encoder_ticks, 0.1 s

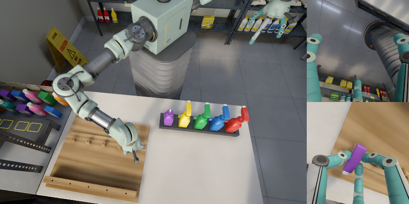R joints 59 91 -78 106 -119 84 -44, 324 -544 72, 0 1 -100, -82 -58 0, 19, tips 0 -23 146, 12 9 144, -12 10 144. L joints 127 38 -99 97 -103 125 -74, 451 199 416, 0 0 -100, 0 -100 0, 142, tips 0 82 147, 71 -41 147, -71 -41 147. Torso joints 454. Base. Camera 526 -591 879, -34 34 -88, 72 69 -1
2714,3089,1157,3249,698,3000,1544,19,0,-23,146,12,9,144,-12,10,144,3492,2484,920,3155,871,3469,1201,142,0,82,147,71,-41,147,-71,-41,147,454,0,0,2048

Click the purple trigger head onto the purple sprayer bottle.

2747,3107,1207,3287,680,3103,1519,4,0,-5,138,7,-5,138,-7,-5,139,3493,2485,920,3156,871,3470,1201,142,0,82,147,71,-41,147,-71,-41,147,454,0,0,2048
